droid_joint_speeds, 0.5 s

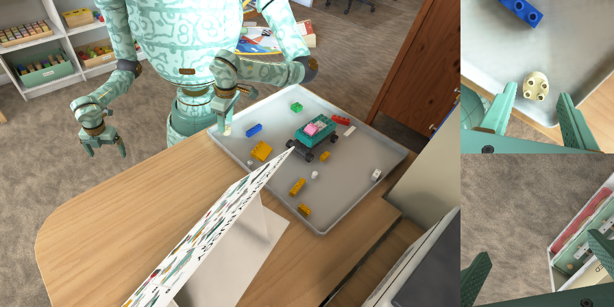R joints 6 -2 11 103 136 124 126, 372 -294 669, 0 0 -100, 0 100 0, 110. L joints 44 35 -55 124 105 -140 8, 369 148 828, 1 0 -100, 91 -41 1, 46. Torso joints 293. Base. Camera 1057 169 1440, -67 0 -74, -2 100 1

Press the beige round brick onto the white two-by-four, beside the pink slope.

[0.00, 0.00, 0.00, 0.00, 0.00, 0.00, 0.00, 0.00, -0.16, -0.03, 0.06, -0.06, -0.22, 0.08, -0.24, 0.58, 0.000, 0.000, 0.000, 0.000]
